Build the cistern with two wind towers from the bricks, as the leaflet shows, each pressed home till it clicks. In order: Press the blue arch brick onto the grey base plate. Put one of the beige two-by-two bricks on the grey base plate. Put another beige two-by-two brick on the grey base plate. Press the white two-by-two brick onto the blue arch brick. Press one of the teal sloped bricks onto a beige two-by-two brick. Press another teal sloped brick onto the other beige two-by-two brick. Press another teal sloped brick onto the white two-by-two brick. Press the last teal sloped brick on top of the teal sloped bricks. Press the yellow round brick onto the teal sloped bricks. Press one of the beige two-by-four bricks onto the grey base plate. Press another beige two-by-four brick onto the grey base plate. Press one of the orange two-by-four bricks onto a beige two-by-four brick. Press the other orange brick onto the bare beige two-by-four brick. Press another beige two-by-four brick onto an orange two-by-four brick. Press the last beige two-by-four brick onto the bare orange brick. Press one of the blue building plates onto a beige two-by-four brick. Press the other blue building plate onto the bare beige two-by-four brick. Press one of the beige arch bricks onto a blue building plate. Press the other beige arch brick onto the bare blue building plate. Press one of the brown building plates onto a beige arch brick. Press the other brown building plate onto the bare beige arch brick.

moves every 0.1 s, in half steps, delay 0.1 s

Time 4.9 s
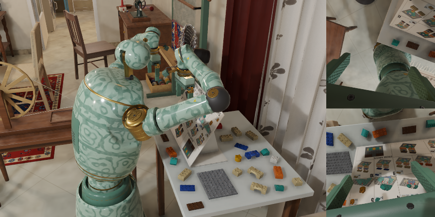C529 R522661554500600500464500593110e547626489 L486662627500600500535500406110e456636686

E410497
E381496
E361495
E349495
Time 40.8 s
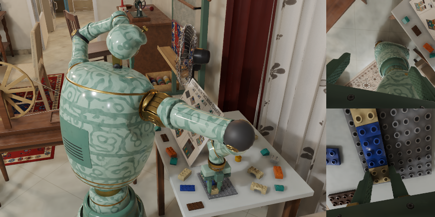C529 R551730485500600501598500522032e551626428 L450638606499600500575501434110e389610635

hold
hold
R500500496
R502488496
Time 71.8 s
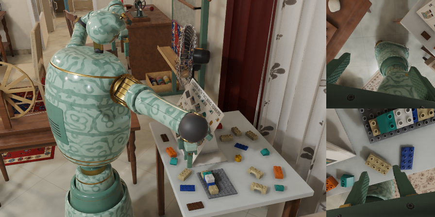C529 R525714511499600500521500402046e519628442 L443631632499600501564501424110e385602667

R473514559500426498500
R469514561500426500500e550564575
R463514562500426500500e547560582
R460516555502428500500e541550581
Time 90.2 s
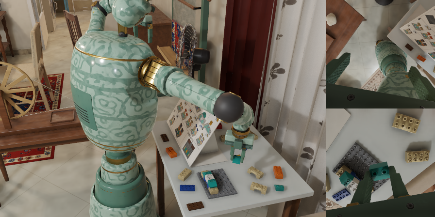C529 R574705502500600501595500469031e543611444 L473616640499600501564501423110e410582670

R404518458500442500500e482494487
R414530467500448500500
R432540478500460502500
R459542486500476502500
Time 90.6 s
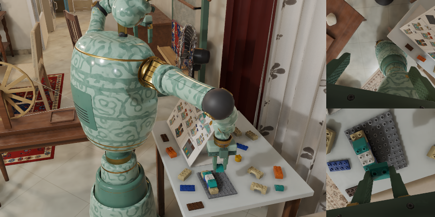C529 R555709493501600501599499510031e535605439 L473616640499600501564501423110e410582670

R483538493500490500500
R493524495
hold
hold
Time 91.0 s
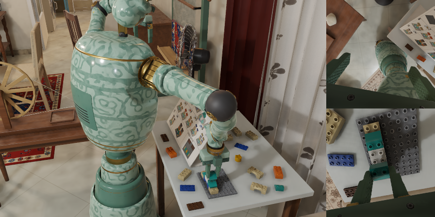C529 R550716492500600501598500522031e537608441 L473616640499600501564501423110e410582670

hold
hold
hold
R497504496
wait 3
R495510505
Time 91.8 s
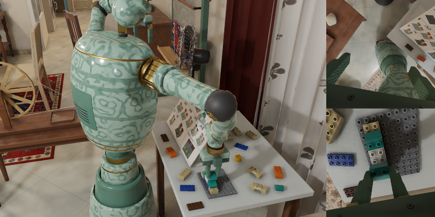C529 R550716492500600501598500521031e537608441 L473616640499600501564501423110e410582670

R493514509
R495514505
R496512499
R495512497
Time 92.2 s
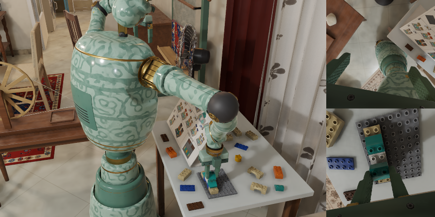C529 R550719493500600501598500521031e539609442 L473616640499600501564501423110e410582670

R498512498
R498514498
R498520498
R498524498
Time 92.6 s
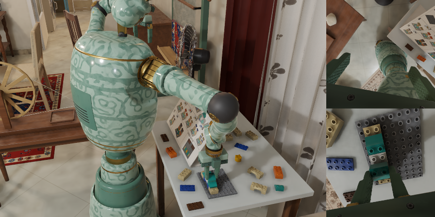C529 R549720493500600501598500521031e540610442 L473616640500600501564501423110e410582670

R498526498
hold
hold
R500514498
R500506498
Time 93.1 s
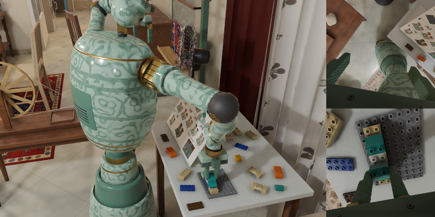C529 R549720493500600501598500521031e540610442 L473616640500600501564501423110e410582670

R502504498
hold
R500504498
hold
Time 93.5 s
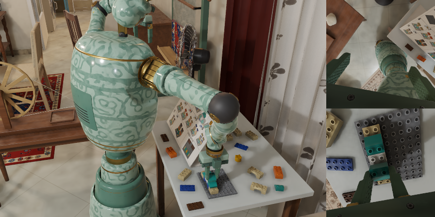C529 R550720493500600501598500521031e540610442 L473616640499600501564501423110e410582670

R498504500
R496504501
R494504499
hold
R497504496
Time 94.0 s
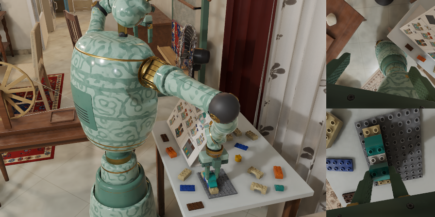C529 R550720493500600501598500521031e540611443 L473616640499600501564501423110e410582670

R499506496
R499512496
R497516496
R497520496
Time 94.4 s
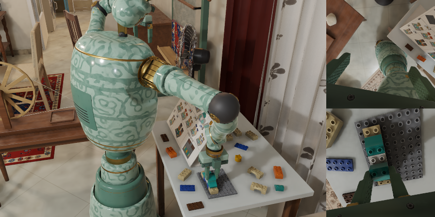C529 R550720493500600501598500521031e540611443 L473616640500600501564501423110e410582670

R499520496
hold
hold
hold
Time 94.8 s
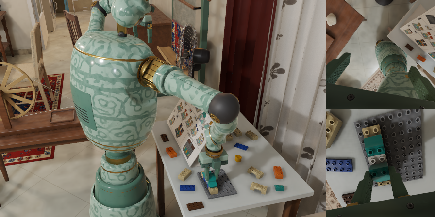C529 R550721493500600501598500521031e541611443 L473616640500600501564501423110e410582670

R497510496
R497502496500500500512
hold
R497502496
hold
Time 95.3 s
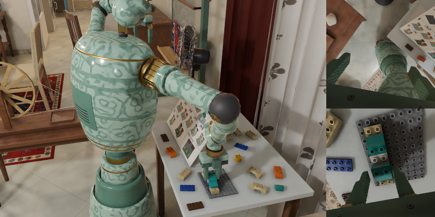C529 R550721493500600500598500521043e541611443 L473616640499600501564501423110e410582670

R498500498
R498488498
R502470498
R516448498500502500500
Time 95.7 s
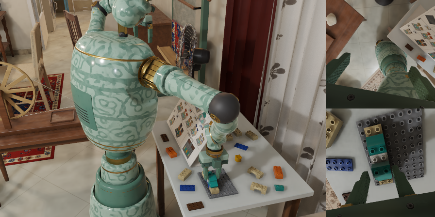C529 R550719493500600501598500521043e540610442 L473616640499600501564501423110e410582670

R536436496500504500500
R562454496500508500500
R588482494500512500500
R600506495500512500500
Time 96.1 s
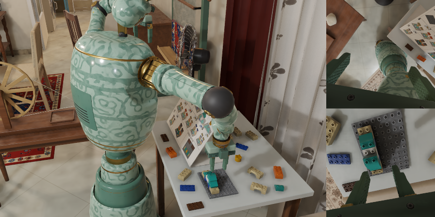C529 R558708493500600501598500518043e535604439 L473616640500600501564501423110e410582670

R600518495500512498503
R600524495500510498500
R600524495500510498500
R598524495498512498500
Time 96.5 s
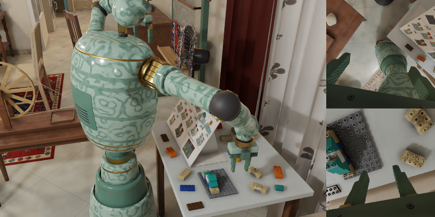C529 R580710492500600501600500509046e542610444 L473616640500600501564501423110e410582670

R598524495498512498500
R598524495500512498500
R598524493500512498500
R592524494498510498500e556556590
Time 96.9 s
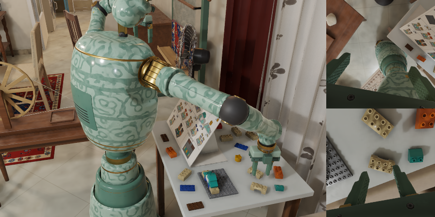C529 R603715492499600501600501500046e551619453 L473616640500600501564501423110e410582670

R580526496498510498500e551554597
R556524497
R526524496
R507516495497502496500
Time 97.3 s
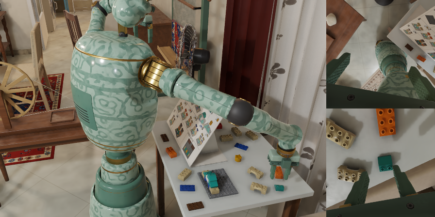C529 R620720492499600501600502493046e559627466 L473616640499600501564501423110e410582670

hold
hold
hold
R495512495500504500500
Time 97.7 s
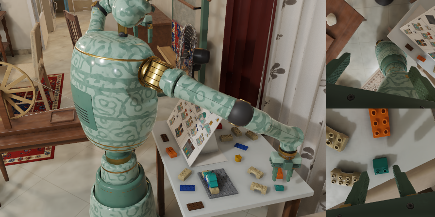C529 R622722491500600500600500492046e560629468 L473616640499600501564501423110e410582670

R493522495500506500500
R491532497500506500500
R493536495
R491532497
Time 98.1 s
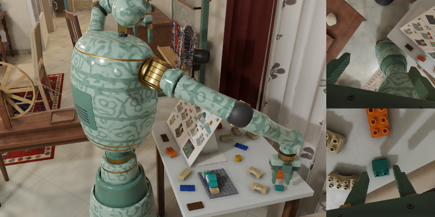C529 R622726491499600500599501489046e560632470 L473616640499600501564501423110e410582670

R492524499
R492514499
hold
hold
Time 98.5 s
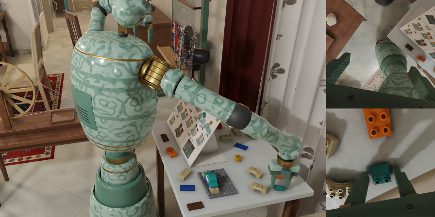C529 R622732491499600500599501488046e560636473 L473616640499600501564501423110e410582670

R494498499500500498460
R493498497500500500460
R491498497500500500463
hold
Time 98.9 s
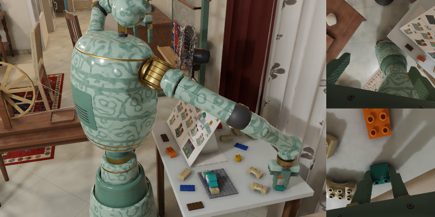C529 R622732490499600500599501488031e560636473 L473616640499600501564501423110e410582670

R492498499
R491484497
R485466496500502500500
R463454496500500500500
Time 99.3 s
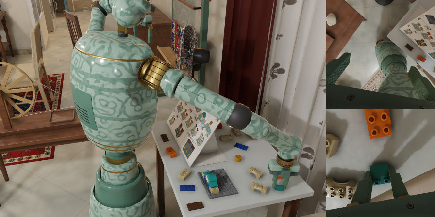C529 R622730491500600500599500488031e560634472 L473616640499600501564501423110e410582670

R435450498500496500500
R413460497502494500500
R400474497502492502500
R392482496500492502500
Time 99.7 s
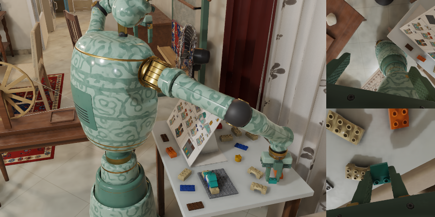C529 R610720490501600500600499490031e554623458 L473616640499600501564501423110e410582670

R392486496500492502500
R392488496500492502500
R392488496500492502500
R392488498500492502500
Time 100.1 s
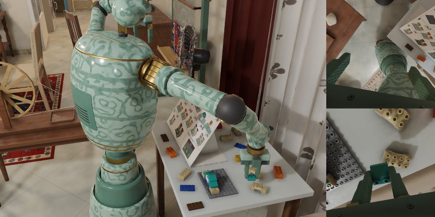C529 R587716490501600500600499497031e545614447 L473616640499600501564501423110e410582670

R393488502500490502500
R394488510500486502500
R398488522500484502500
R411490538500480500500
